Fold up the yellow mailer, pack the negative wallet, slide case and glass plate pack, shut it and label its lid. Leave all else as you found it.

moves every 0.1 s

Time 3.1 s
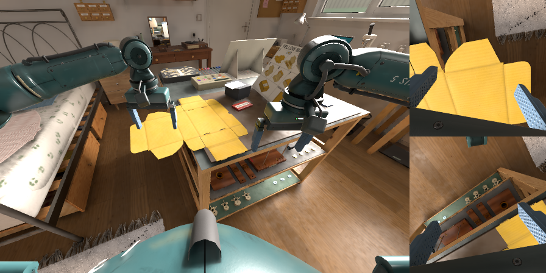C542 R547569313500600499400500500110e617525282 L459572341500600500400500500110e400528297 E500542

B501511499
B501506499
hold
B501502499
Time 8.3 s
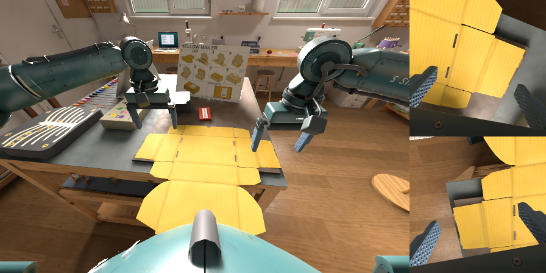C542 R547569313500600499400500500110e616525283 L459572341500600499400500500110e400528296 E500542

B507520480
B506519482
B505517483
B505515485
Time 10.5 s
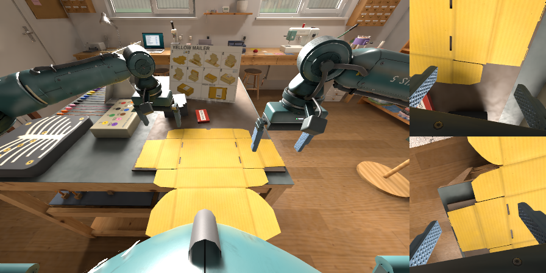C542 R547569313500600499400500500110e616525282 L461576351503598519400501510110e399531297 E500542

L508505530518510499500
L510503532521512500500
L513501532523515501500
L515498532525518501500
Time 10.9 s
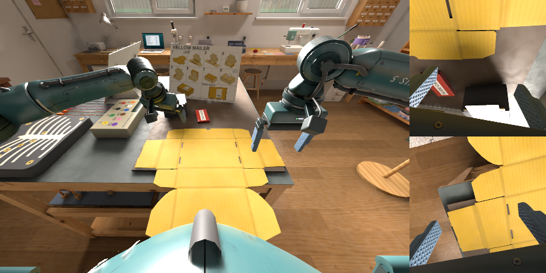C542 R547569313500600499400500500110e616525282 L465578365510588546404496528110e399535297 E500542

L518494530526520502500
L522490527528522503500
L527485522530524504500
L531479517531525504500
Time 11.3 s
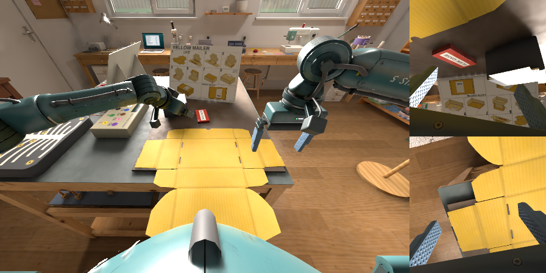C542 R547569313500600499400500500110e616525282 L475573377526564572418475552110e397539297 E500542

Re500500500 L533471512532525503500e497508498
L535463505532525501500e498504498
L534458499531525500500e498500497
L532454493529525499500e497497498
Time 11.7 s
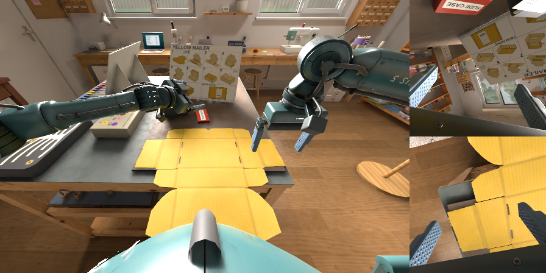C542 R547569313500600499400500500110e616525282 L490558380554527579441445559110e397541296 E500542

L529456485526525499500e497497499
L527462478524526500500e498497499
L524469472522527503500
L521481465521528507500
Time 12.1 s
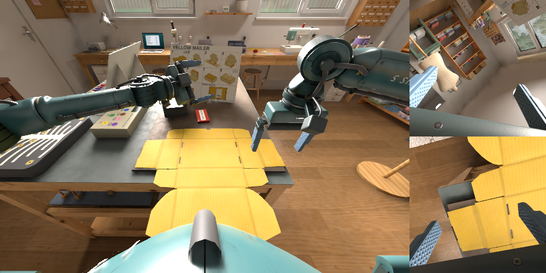C542 R547569313500600500400500500110e616525282 L502541371582503558465423554110e396539296 E500542

L516491462519528510500e497497498
L510501462517527512500
L504510463514526515500e499495499
L497517465511525517500e498494498
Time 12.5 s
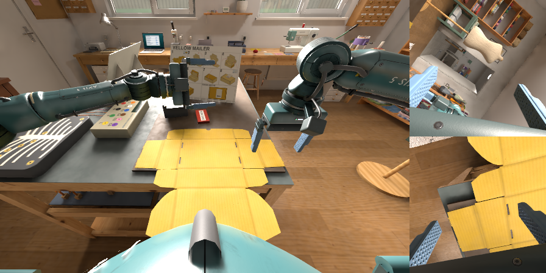C542 R547570313500600499400500500110e616525282 L507541354597509521500408538110e395537295 E500542

L491521468509523519500e498493498
L484524473507520520500e500491499
L479526478505518521500e500491499
L474526483503516522500e500492499
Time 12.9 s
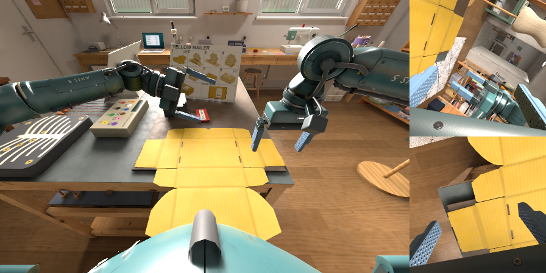C542 R547569313500600499400500500110e616525282 L500551342593537494537410522110e395533295 E500542

L470523486502513522500e501492500
L467523490501511522500e500494499
L466520492500509521500e501493500
L466516494500507520500e500493499
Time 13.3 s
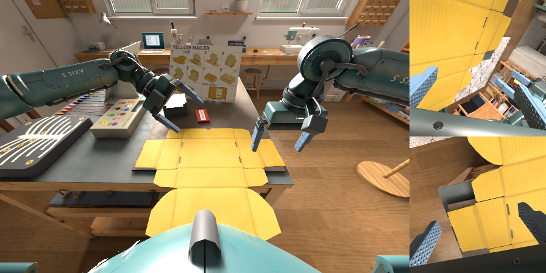C542 R547569313500600499400500500110e616525282 L486561337574565480567427511110e395530294 E500542

L466514496499506520500e501495500
L468511498499504518500e501495500
L471508498499503516500e501495500
L474506498499502513500e500498500
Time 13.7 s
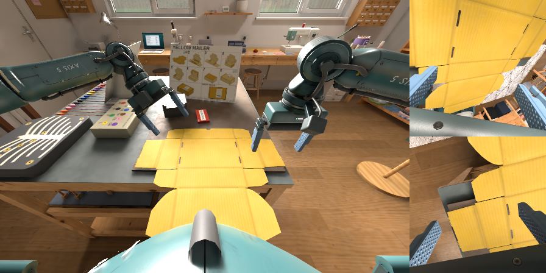C542 R547569313500600499400500500110e616525282 L472566336552582475585448507110e394528294 E500542

L479504499499502511500e500497499
L483503500499501509500e501497500
L488501500499500507500e501500501
L493501500500500504500e500499500
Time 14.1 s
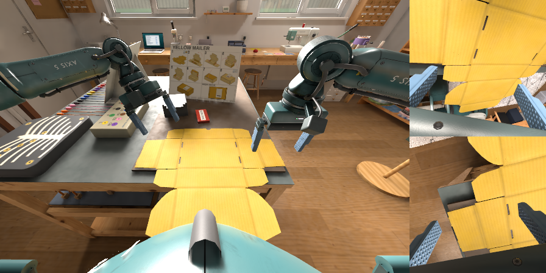C542 R547569313500600499400500500110e616525282 L464568336540588474592460507110e394528293 E500542

L497501500
hold
hold
R503502504500515500460 L511506500500500500460
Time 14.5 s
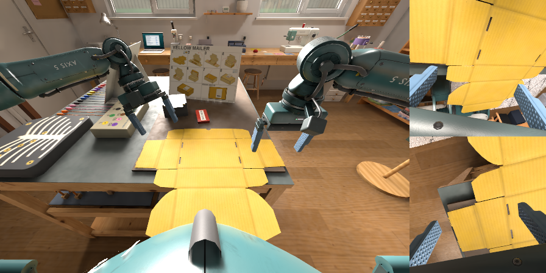C542 R547569313500600499400500500110e616525282 L463568336539588474592462506110e394527293 E500542

R505504508499531501460 L522513499500500500460
R507506510499539502460 L529517499499501500460
R507506511499542501466 L531518500500501500460
R507507512499545501500e502499497 L531519500500500500460
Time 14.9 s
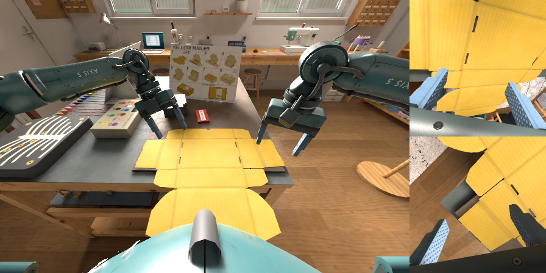C542 R550572317498600498414499552082e617526281 L475575336538588473592462506078e401530298 E500542

R507507513499548501500e502498497 L531519500500500500460
R508507513498549501500e502499497 L529517500500500500460
R509507513498551501500 L525515500500500500460
R509507513498552500500 L514508500500499499460
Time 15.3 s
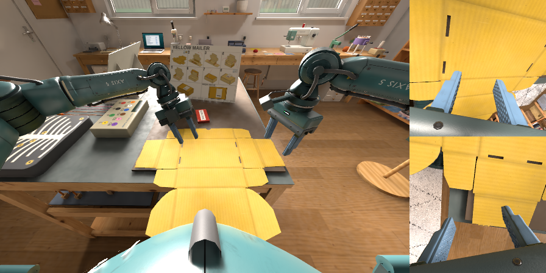C542 R553575323496600498473501596066e617526280 L487582336538588472592462506042e409532303 E500542

R508507513498552500500 L504502500501499499460
R508507513498552500500 L500500500501500500467
R509507513498551500500e500500500 L500500500
R508508513498550500500e500499500
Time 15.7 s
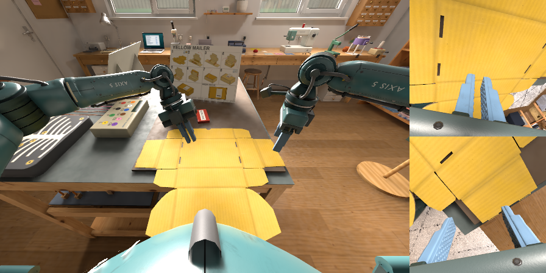C542 R557578328494600498549505587066e617526280 L489583336538588473592462506006e409533303 E500542

R507507513498549500500e500499500
R507506512498546500500e499499501
R507506511499543500500e499499501
R507506510499540499500
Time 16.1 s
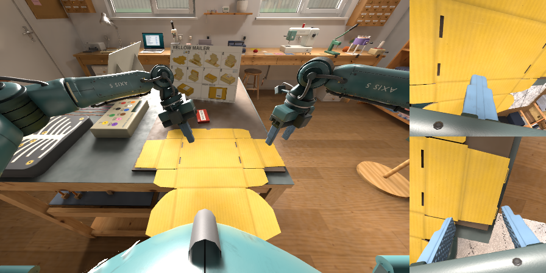C542 R560581334494600499594506534066e617526280 L489583336538588473592462506000e409533303 E500542

R506505509499535500500
R503503506499521500500
hold
R500500500500501500500
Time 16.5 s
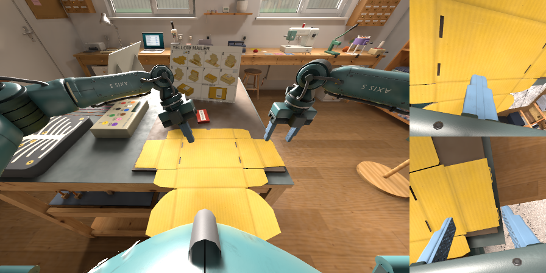C542 R562582337494600500600506501066e617527281 L489583336539588473592462506000e409533303 E500542

hold
hold
R500514500 L501512500
R500528501 L502525501
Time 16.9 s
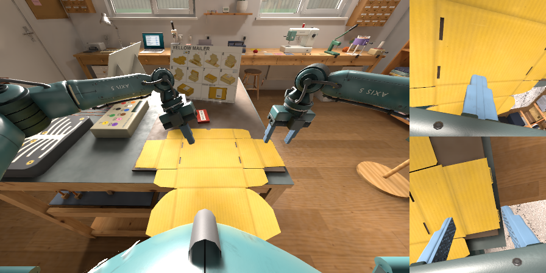C542 R562587337494600500600506501066e617527281 L489586336538588473592462506000e409534304 E500542

R500534502 L502530501
R500531502 L502528501
R500521501 L501521501
R501511501 L501514500
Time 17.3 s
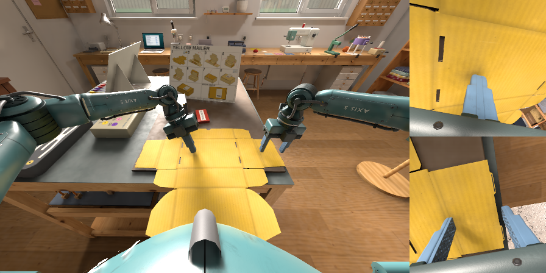C542 R562598337494600500600506501066e617532282 L490597336539588473592462506000e411539304 E500542

R500506500 L500510500
R500506500 L500512499
hold
L500511499
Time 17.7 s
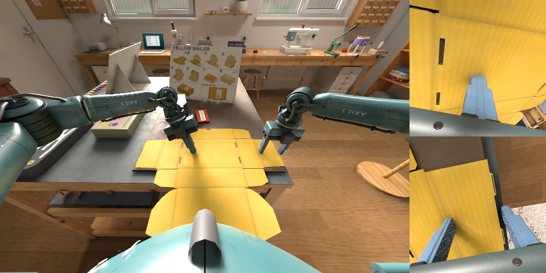C542 R562600337494600500600506501066e617533283 L490598337539588474592461506000e410540305 E500542

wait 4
R500501502
hold
hold
hold
R498501501
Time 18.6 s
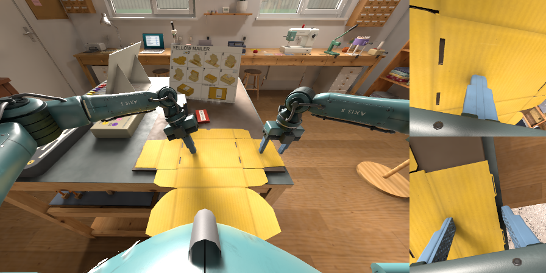C542 R562600338493600500600507501066e617533283 L490598337539588474592461506000e410540305 E500542

R495501501 L500512500
R493502501
R493502501
hold
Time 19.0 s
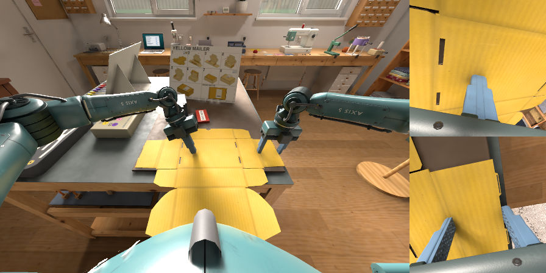C542 R560600338494600500600506501067e615533284 L489598337539588474592461506000e410541305 E500542

hold
R496500501
R496498501e498494501
R495495501e498494501 Le503502500
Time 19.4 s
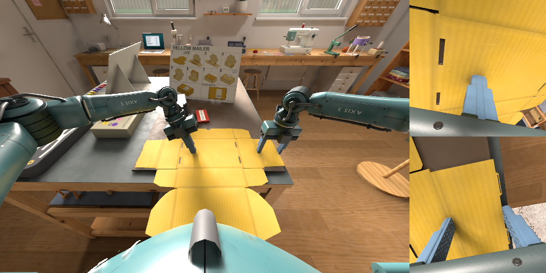C542 R560599338494600500600506501068e615532285 L489597337539588473592461506000e410540305 E500542

R495494501500499501500
R495493501
R494492501
R492490501
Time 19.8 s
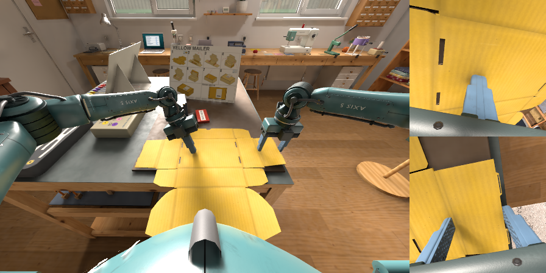C542 R560596338495600500600505501069e615531285 L489597337539588474592461506000e410540305 E500542

R490489501
R487488501
R485487501
R482489501500499502506
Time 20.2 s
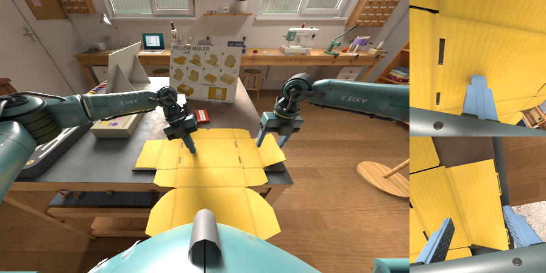C542 R557590338496600500600504501070e613528286 L489597337539588474592461506000e410540305 E500542

R479491501
R476494501
R477497501
R480498501
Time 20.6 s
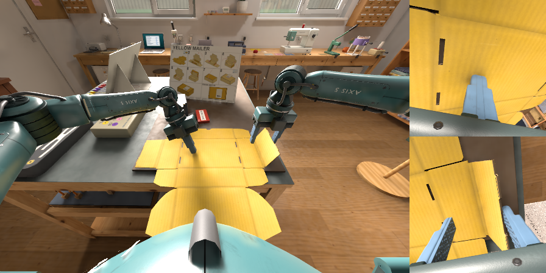C542 R549586338495600500600505502066e610526289 L490597337539588474592461506000e411540305 E500542

R485499501
R500499501499500501510
R516499501
R523500501
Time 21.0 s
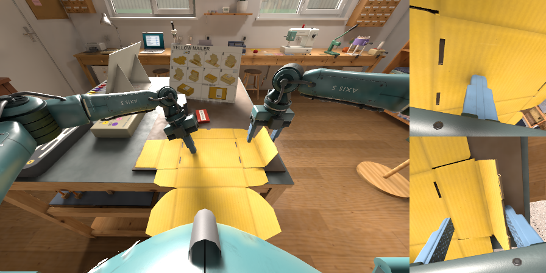C542 R549585338494600500600506502076e610526289 L490597337539588474592461506000e411540305 E500542

R523502501500500500490
R523505501
R522507501
R514505501
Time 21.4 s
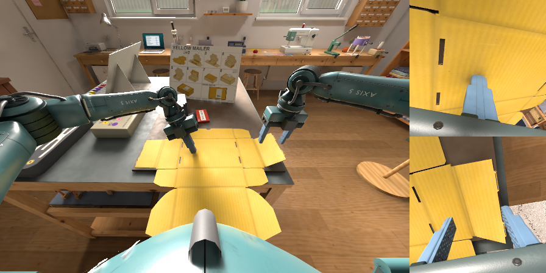C542 R559586338494600500600506502066e615528284 L490597337539588474592461506000e411540305 E500542

hold
hold
hold
R502508502e501500499
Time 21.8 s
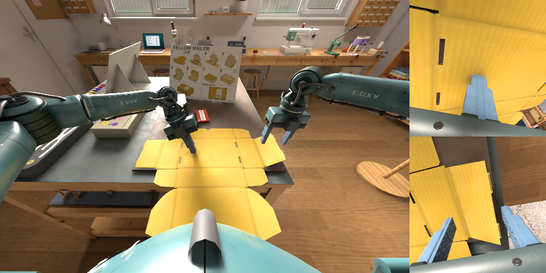C542 R560587338494600500600506502066e616529283 L490597337539588474592461506000e411540305 E500542

R504516502e501501499
R503519501
R498515501
R488501501
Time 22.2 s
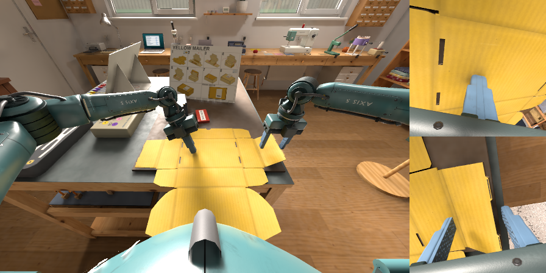C542 R560593338494600500600506502066e616530283 L490597337539588474592461506000e411540305 E500542

R480488501
R478485501
R481489501500500500460
R489497501500500499460
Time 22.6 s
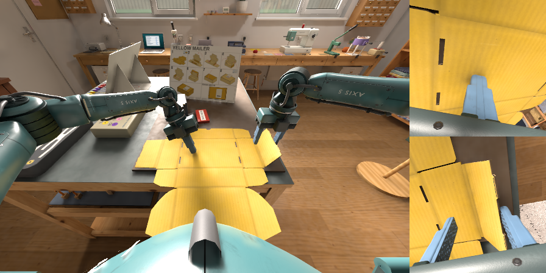C542 R552587338495600500600505501057e612527287 L490597337539588474592461506000e411540305 E500542

R498503501500500498460
R503505501500500497461
R503505501500500497500
R500507501499500498500
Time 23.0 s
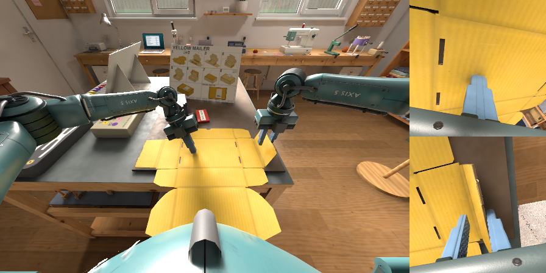C542 R553588338500600501600500501021e611526288 L490597337539588474592461506000e411540305 E500542

R498510501
hold
R498508501500500500486
hold
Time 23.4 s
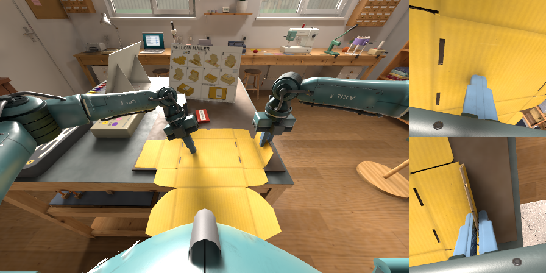C542 R552590338500600500600500501004e610527289 L490597337539588474592461506000e411540305 E500542

hold
hold
L500504499
L500489499
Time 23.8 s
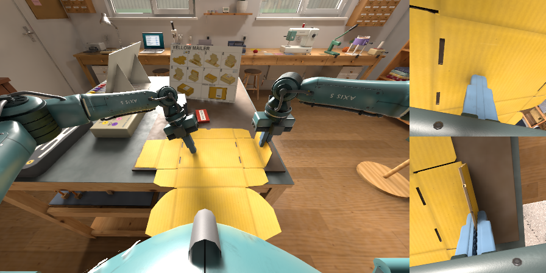C542 R552590337499600501600501501002e610527289 L490597336539588473592461506000e411539304 E500542

L500478499
L500476500
R500501501 L499482502
R498501501 L498484506
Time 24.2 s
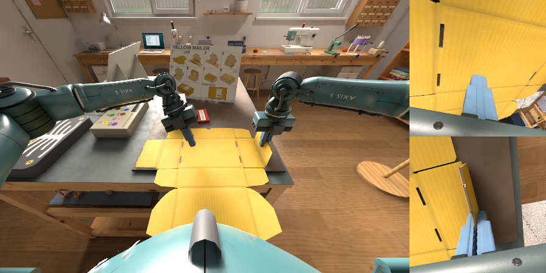C542 R552590337500600500600500501002e610527289 L489587337538588473592462506000e410535304 E500542

R497501501500501500500 L497488510
R497501501 L496493515
R497501501 L495497518
R498501501500501500500 L494500518500501500500
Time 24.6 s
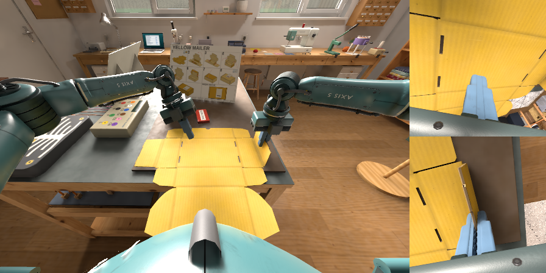C542 R551590338500600500600500501002e609527289 L487585343538588473592462506000e413534305 E500542

L494501517
R499501500 L496501516
L497501512
hold
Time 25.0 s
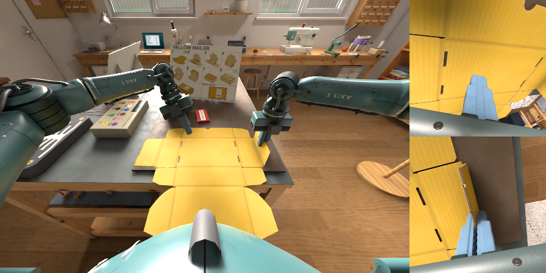C542 R551590338500600500600500500002e609527290 L485585349538588473592462505000e416535307 E500542

L500501501500500500500
hold
hold
hold
L500510500
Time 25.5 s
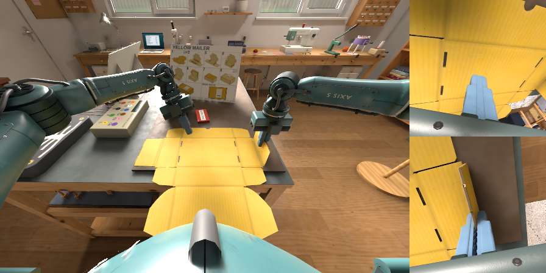C542 R551590338500600500600500500002e609527290 L486585349538588473592462505000e417535307 E500542

L500520500
L501524500
L501522501
L501517500
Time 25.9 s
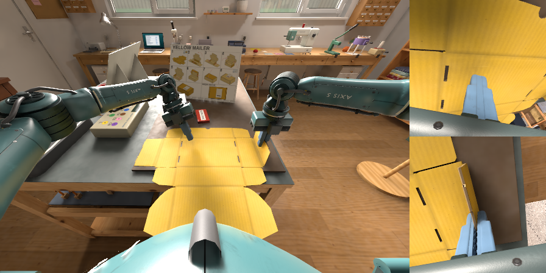C542 R551590338500600500600500500002e609527290 L486594349538588473592462505000e417539307 E500542

R500501501500500500520 L500512500
R501501501 L500510500
R502499500 L500508501
R503489500 L500508501
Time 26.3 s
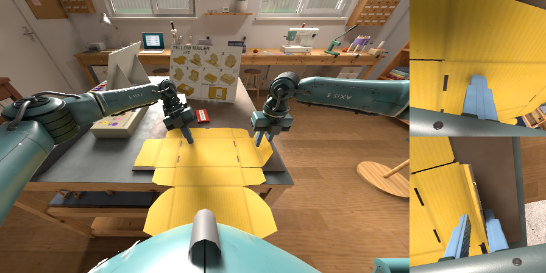C542 R551590338500600501600500500022e609527290 L486597350539588473592461505000e417541307 E500542

R504479500
R505475501
R505476499498501501478
R508481486492504506500
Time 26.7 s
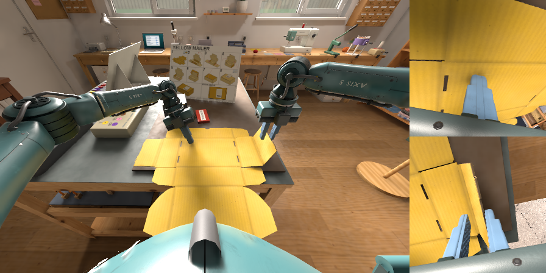C542 R553580338499600500600501500020e610524288 L486597350539588473592461505000e418541307 E500542

R511486472487507513500
R514487463483509516500
R515487459481511518500e526509468
R515488456480513518500e527510462
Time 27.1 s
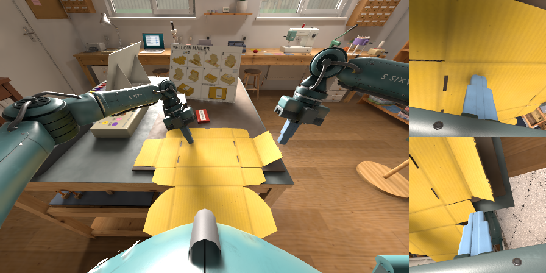C542 R559574323476595479596521484000e621527276 L486597350539588473592461505000e418541307 E500542

R515491453480516518500
R511499449479518518500
R506509447479519518500
R501520448478521517500
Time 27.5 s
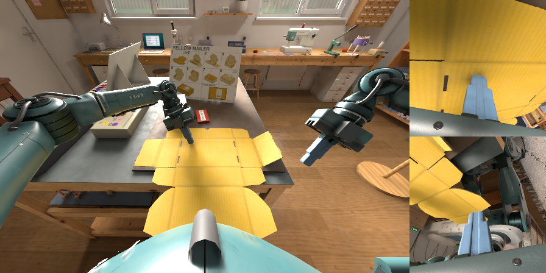C542 R564573301444575464580536452000e631535255 L486598350539588473592461505000e418542307 E500542

R497528451478523516500
R493535455479525514500
R491540462480526512500
R488545476480526510500e498504466
